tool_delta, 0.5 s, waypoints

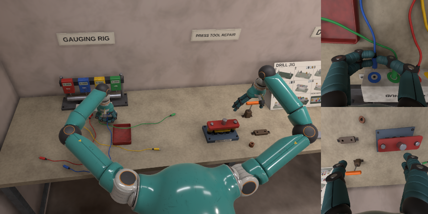R 505 858 900, -3 100 9, -99 -2 -13, 126, tips 0 -75 146, 12 74 147, -12 74 147. L -251 1047 933, 1 100 -1, -100 1 -10, 4, tips 0 12 129, 12 -8 130, -12 -10 131. Base. Camera 1923, 4 70 71, 100 -5 0

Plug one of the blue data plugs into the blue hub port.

R500500500 L481500498499497499496t500482487i500515490m500517490 B500500500
